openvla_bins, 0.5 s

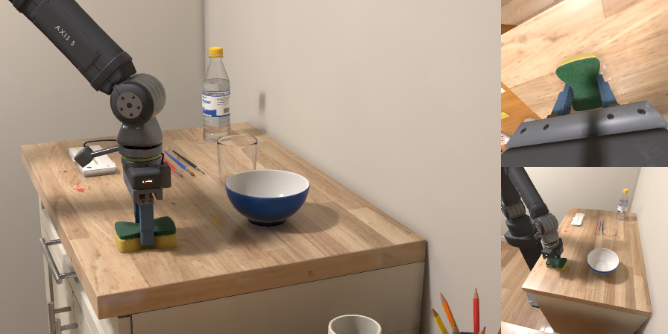R -175 106 1376, 0 95 32, -28 -30 91, 44. Camera 559, 1 -95 -32

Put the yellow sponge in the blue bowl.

112 114 170 128 128 128 99
